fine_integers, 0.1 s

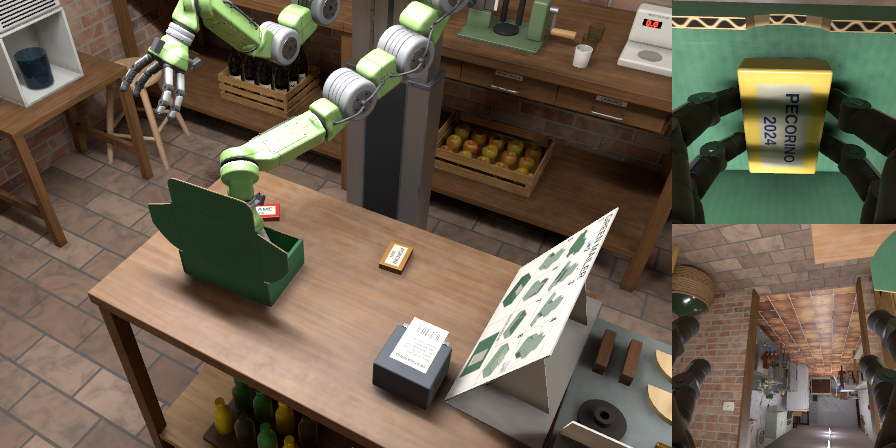R 576 -279 341, 66 -16 -73, 19 98 -5, 116, tips 18 -66 147, 18 66 147, -18 66 147, -18 -66 147. L 634 0 29, 11 1 -99, -9 100 0, 51, tips 19 33 147, 18 -34 147, -18 -34 147, -18 34 147. Base. Camera 1394 730 1071, -63 -39 -67, -53 85 -1
57636,-27905,34072,2024,23884,-1459,11621,1805,-6633,14682,1842,6589,14720,-1842,6595,14719,-1842,-6600,14703,63431,30,2920,-1351,30307,56,5139,1859,3339,14690,1842,-3400,14667,-1842,-3396,14661,-1842,3352,14668,0,0,0

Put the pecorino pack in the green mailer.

55311,-23898,30081,4123,25115,-922,10079,1805,-5833,14682,1842,5589,14720,-1842,5595,14719,-1842,-5500,14703,63476,36,6831,-1351,30317,65,5381,1859,3539,14690,1842,-3600,14667,-1842,-3596,14661,-1842,3552,14668,7,4,0
